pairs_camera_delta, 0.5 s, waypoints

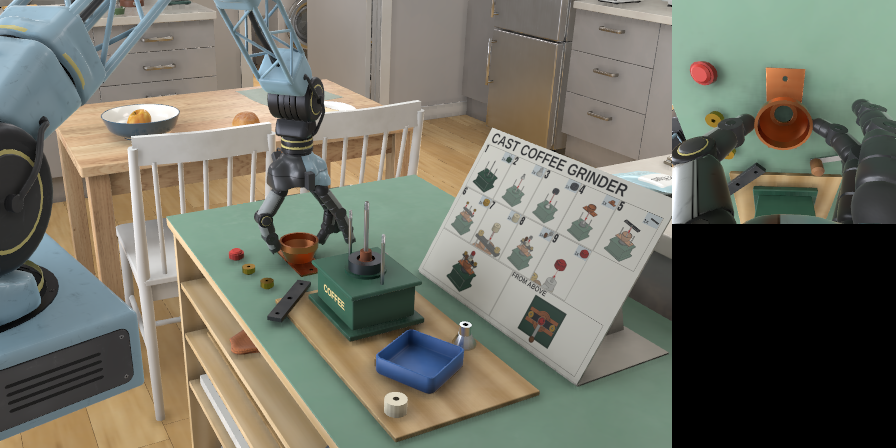R -73 27 1497, 0 92 39, 90 -17 40, 74, tips 0 -50 175, 30 95 176, 0 48 178, -30 96 176. Camera 1445, 0 -92 -39

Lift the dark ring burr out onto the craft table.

position x=+0 y=+0 z=+0 grip=+27 thumb thumb_x=+0 thumb_y=-13 thumb_z=+0 index index_x=+0 index_y=+28 index_z=-18 middle middle_x=+0 middle_y=+13 middle_z=+0 ring ring_x=+0 ring_y=+26 ring_z=-17
